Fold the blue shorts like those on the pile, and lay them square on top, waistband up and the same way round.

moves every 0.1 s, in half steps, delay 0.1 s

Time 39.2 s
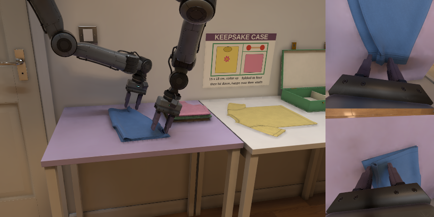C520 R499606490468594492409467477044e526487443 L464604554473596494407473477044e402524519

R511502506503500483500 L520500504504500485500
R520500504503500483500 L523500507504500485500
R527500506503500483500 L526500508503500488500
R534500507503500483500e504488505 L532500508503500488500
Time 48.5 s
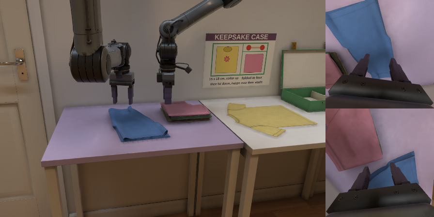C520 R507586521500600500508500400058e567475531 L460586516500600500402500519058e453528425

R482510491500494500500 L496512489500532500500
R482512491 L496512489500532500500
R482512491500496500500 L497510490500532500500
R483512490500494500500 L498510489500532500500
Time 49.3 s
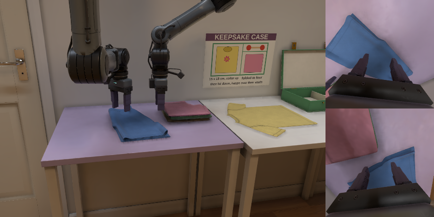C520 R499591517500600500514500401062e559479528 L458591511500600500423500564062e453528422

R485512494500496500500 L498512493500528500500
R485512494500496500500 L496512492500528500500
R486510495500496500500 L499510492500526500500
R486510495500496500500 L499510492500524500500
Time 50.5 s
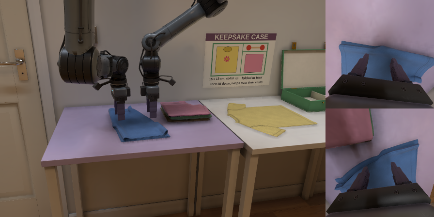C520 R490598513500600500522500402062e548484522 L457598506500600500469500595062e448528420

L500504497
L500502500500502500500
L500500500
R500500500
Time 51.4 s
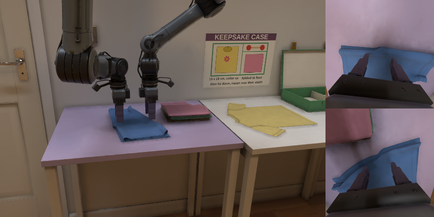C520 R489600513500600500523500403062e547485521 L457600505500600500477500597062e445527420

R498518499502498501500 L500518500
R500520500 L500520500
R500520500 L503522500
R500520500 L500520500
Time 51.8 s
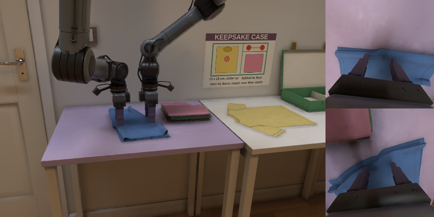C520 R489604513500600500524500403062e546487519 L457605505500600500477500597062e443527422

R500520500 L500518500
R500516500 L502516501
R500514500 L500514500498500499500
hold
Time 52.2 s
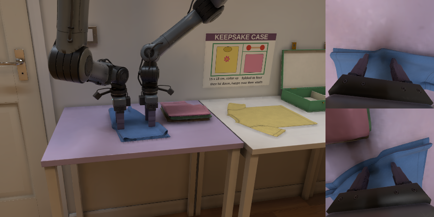C520 R489608513500600500524500403062e545489518 L457608506500600500476500597062e441527423

R500502500
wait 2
L500502500
R500502500 L500504500
R500504500 L500506500
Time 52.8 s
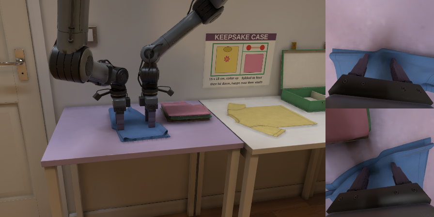C520 R489609513500600500524500403062e544490517 L457609505500600499476501597062e441527423

L500506500
R500502500 L500506500
R500502500 L500506500
R500504500
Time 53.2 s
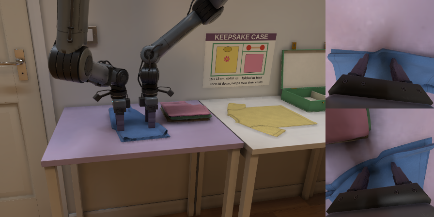C520 R489609513500600500524500403062e544490517 L457610506500600500476500597062e441527424

L500506500
hold
R500502500
R500504500500500500494 L501506498500500500495
hold
L501504498
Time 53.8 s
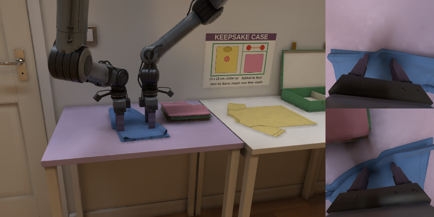C520 R489610513500600500524500403062e544490516 L457610506500600500476500597062e440527424

hold
R501504498
L500506497
R501504498500500500495 L500506497500500500495
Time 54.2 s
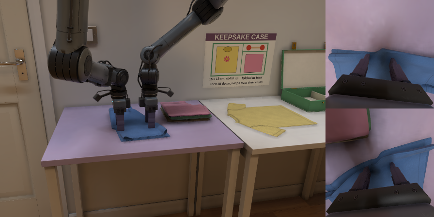C520 R488610513500600500524500403057e544490516 L457610506500600500476500597057e440527424

hold
hold
L500504497
R501504498500500500495 L500504497498500499494
L500506497
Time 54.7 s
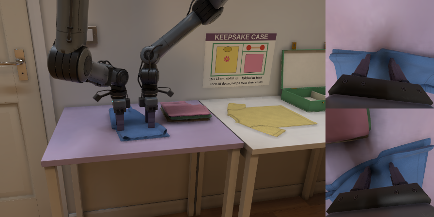C520 R488610513500600500524500403047e544490516 L457610506500600500476500597047e440527424

hold
hold
R501504498500500500495 L500506497500500500495
hold
R501506498500500500497 L501506496
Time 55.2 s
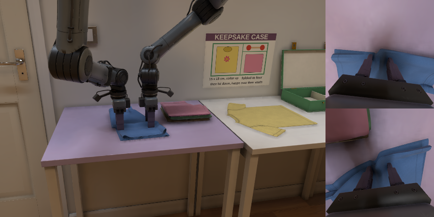C520 R488610513500600500524500403042e544490516 L457610506501600500476500597042e441527424

hold
R501504498500500500497 L501504496499500502495
hold
L500506497
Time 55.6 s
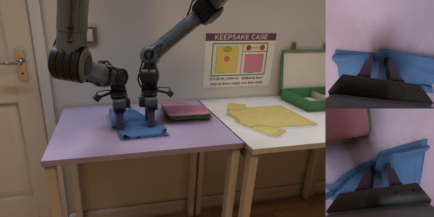C520 R488610513500600500524500403037e544490516 L457610506500600500476500597037e440527424

hold
R501504498500500500495 L501506496498500499495
hold
R503504500500500500497 L501506496500502500497
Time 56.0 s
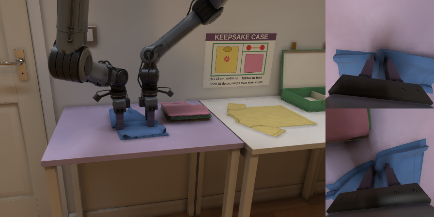C520 R488610513500600500524500403032e544490516 L457610506501600500476500597033e441527424

hold
R502506497500500500497 L501506496499500502497
hold
R502504497 L500508497498500499497
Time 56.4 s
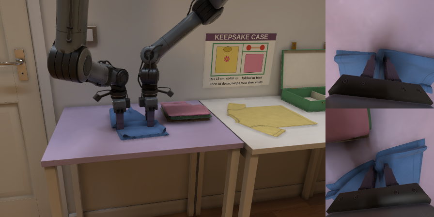C520 R488610513499600500524500403027e544490516 L457610506500600500477500597028e440527424

hold
R503504500500502500495 L501506496500500500496
hold
hold
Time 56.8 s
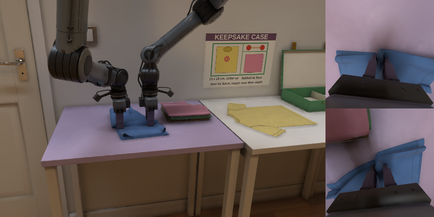C520 R488610513499600500524500403022e544490516 L457610506500600500476500597022e440527424

hold
R502506497501500498494 L501506496497500500495
hold
R502504497 L500506497500500500500
hold
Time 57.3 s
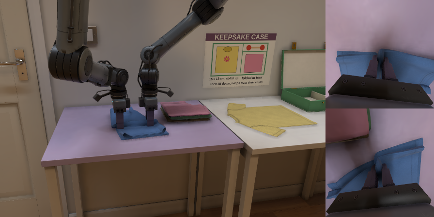C520 R488610513500600501523501403017e544491516 L457610506500600500476500597018e441527424

R502504497498500499495 L501508496500500500494
hold
L500506497
hold
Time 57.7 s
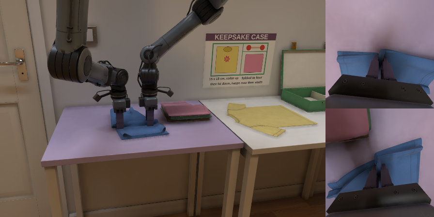C520 R488609513500600500523500403013e544490516 L457610506500600500476500597013e440527423

R502506497500500500495 L500506497500500500495
hold
R502504497 L501506496
hold
R504504498498500499495 L501506496497502500495
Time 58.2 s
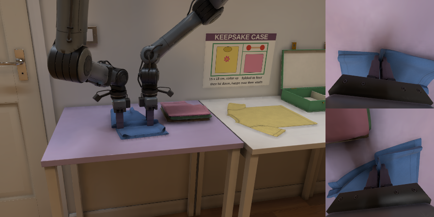C520 R488609513499600501523501403010e544490516 L457610506500600501476500597010e440527423

L501506496497502500495
R504506498 L500506497500500500500
hold
hold
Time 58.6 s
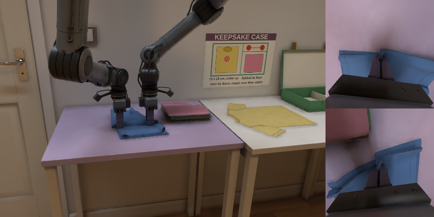C520 R488609513500600500523500403009e544491516 L457610506500600500476500597007e441527424

hold
L500508497
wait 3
L499506494
hold
hold
R504504498
hold
hold
R504496498 L498496496499502502500
R503486500 L498486496498502503500
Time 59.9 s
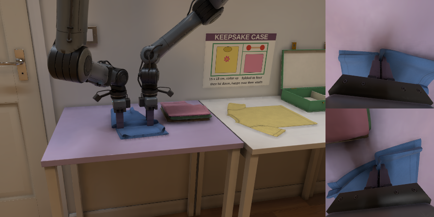C520 R488609513500600500523500403009e544491516 L457610506501600501476500597007e440527423

R502480501 L500480497
R502476501 L500478500
R500474500 L499476502
R500472500 L499474502
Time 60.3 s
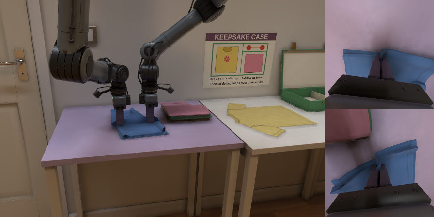C520 R488605513500600500523500403009e546488518 L457605505499600500477500597007e442527422

R500472503 L499472502
R500472503 L499470502
R502470501 L499470502
R500468503 L499470502
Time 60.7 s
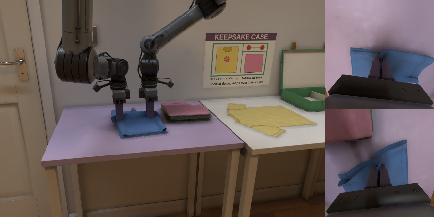C520 R488599513500600500523500403009e547485521 L457599506499600500477500597007e446527421

R500466503 L500468503
R500466503 L499466504
R500466503e502476514 L499464504
R499464502 L499464502
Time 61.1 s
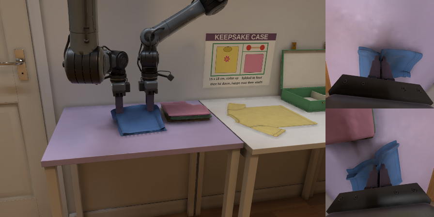C520 R489592514500600500523500403009e549481524 L457592506500600500477500597007e452528421

R499462504 L499464502
R501460506 L499462504
R501458506 L501458506
R502458504 L502456507
